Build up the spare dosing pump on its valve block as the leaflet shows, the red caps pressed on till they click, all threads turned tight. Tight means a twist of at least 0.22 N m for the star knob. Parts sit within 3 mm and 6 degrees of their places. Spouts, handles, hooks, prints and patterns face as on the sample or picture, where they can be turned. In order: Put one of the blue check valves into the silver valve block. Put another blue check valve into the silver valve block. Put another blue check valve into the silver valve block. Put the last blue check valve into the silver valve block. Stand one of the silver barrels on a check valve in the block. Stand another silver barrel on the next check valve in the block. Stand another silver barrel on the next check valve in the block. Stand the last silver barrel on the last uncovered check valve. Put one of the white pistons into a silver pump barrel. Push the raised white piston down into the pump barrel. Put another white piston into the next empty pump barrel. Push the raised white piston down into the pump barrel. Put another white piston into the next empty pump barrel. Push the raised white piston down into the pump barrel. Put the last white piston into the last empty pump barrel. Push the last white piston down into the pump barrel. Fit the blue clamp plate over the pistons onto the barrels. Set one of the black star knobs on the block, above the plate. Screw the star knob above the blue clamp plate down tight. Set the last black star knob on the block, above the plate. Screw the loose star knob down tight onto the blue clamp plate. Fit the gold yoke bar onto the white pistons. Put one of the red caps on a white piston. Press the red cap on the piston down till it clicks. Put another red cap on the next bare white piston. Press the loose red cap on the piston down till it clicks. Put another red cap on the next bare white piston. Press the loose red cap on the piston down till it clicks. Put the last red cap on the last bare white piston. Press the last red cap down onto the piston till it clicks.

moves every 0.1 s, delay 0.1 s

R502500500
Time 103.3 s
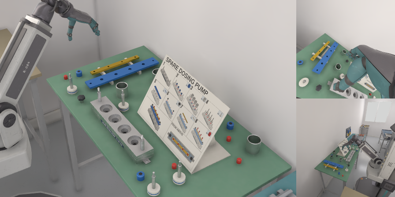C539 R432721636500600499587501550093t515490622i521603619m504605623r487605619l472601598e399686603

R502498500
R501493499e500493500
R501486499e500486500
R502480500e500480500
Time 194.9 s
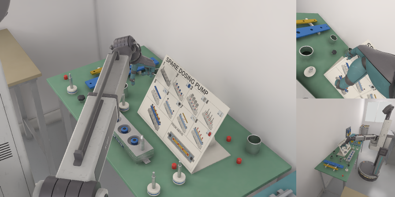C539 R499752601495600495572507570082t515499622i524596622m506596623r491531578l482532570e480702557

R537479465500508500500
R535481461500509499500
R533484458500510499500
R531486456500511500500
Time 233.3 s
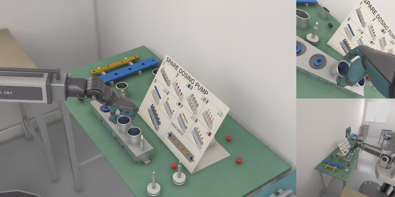C539 R476778568501600497589501546063t515507622i524585623m506586623r492529567l482531559e428725552

R501484545501498500500l500501506
R502491552r500501503l500502505
R503497554501498500500m500502500r500501503l501501503
R505499554501498500500r500501503l500501502
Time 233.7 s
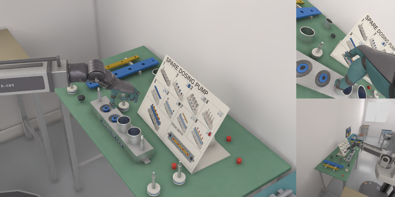C539 R477770588501600497587500549081t515499622i524595622m506595623r492530575l482532568e430719570

R507500554501498500500l500500502
R510500553501498500500
R513500552501497500500
R517500552
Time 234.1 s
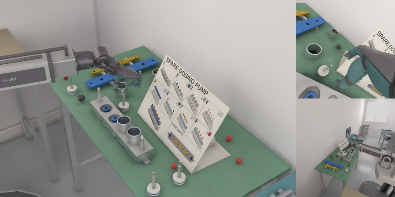C539 R480770611501600498586500551082t515499622i524595622m507596623r491531578l481532570e435719589

R520500551501498500500
R524500549501498500500
R527500547501498500500
R529500545502498500500
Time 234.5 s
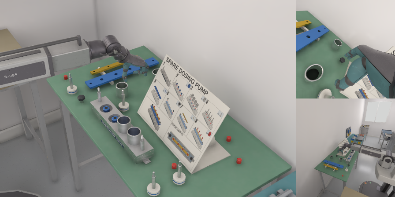C539 R489770633501600498584501554082t515499622i524595622m507596623r491531578l481532570e447719608

R531500544502498500500
R533502542501498500500
R533505540501498500500
R530512535501498500500
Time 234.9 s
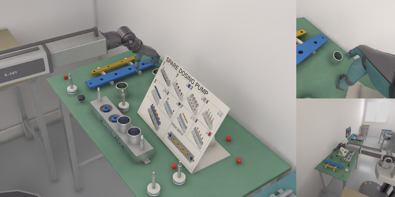C539 R502771653500600499582501557082t515499622i524595622m507596623r491531578l481532570e462720625

R525519528
R517523517501499499500
R509524507
R504518502
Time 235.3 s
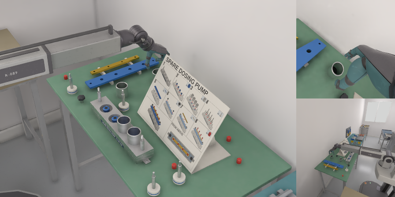C539 R511779664500600500581500558082t515499622i524595622m507596623r491531578l481532570e469728632

R501513500
R500506499
hold
hold
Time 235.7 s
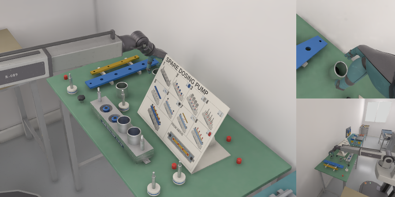C539 R512784664501600500581499558082t515499622i524595622m507596623r491531578l481532570e469731633

R501500499
hold
R501500498
hold
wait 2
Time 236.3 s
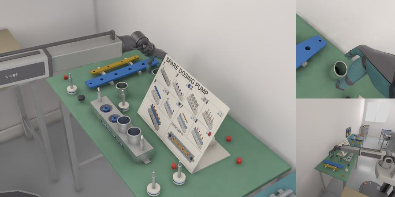C539 R512784663501600500581499558082t515499622i524595622m507596623r491531578l481532570e470731632

R500504500t500504500i500497501m500498500
R500509500t500507500i499493501m500494500
R501513500t500510500i500490501m500491500
R501514499t500511500i500489501m500489500
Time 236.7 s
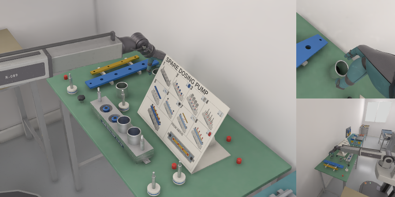C539 R512787664501600500581499558070t515505622i524589623m506591623r491531578l481532570e470734632

R501512499500500501500t500509500i500489500m500489499
R500510499t499507500i500493500m500489500
R500507500t499505500m500495500
R500505500t500493500i499500500
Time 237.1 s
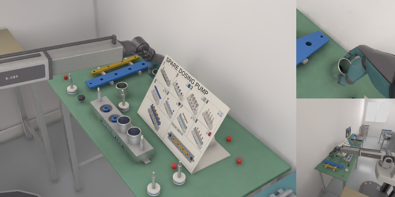C539 R512792664500600500581500558052t515513622i524580623m506580623r491531578l481532570e470738632

Rt501509498i499491499m500493498r500500498l501500499
Rt502526494i498483498m499484496r500499496l502500497
Rt503540488i498478496m499479493r500499496l502499496
Rr500499496l502499496
